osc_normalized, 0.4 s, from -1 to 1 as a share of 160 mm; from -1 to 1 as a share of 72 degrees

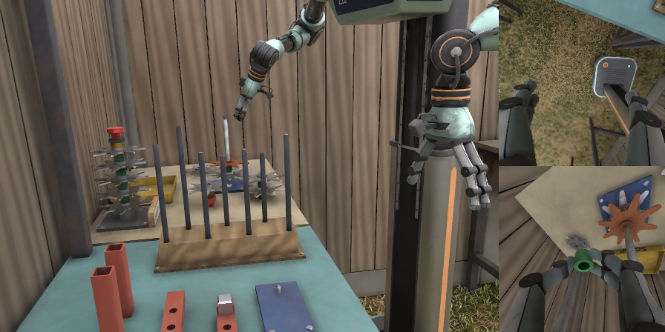R 295 -453 248, 24 -46 -85, 58 77 -25, 17, tips 0 -16 144, 12 17 146, -12 17 146. L 203 362 188, 0 0 -100, 0 -100 0, 126, tips 0 75 145, 12 -74 147, -12 -74 147. Base. Camera 755 866 422, -33 -91 -25, -93 36 -5

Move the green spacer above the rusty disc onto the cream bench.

[-0.221, -0.242, -0.497, -0.017, 0.008, 0.016, 0.97, 0.000, 0.000, 0.000, 0.000, 0.000, 0.000, 0.000, 0.000, 0.000, -0.004, 0.000, 0.001, 0.000, 0.000, 0.000, -1.00, 0.000, 0.000, 0.000, 0.000, 0.000, 0.000, 0.000, 0.000, 0.000, 0.000, 0.000, 0.000]
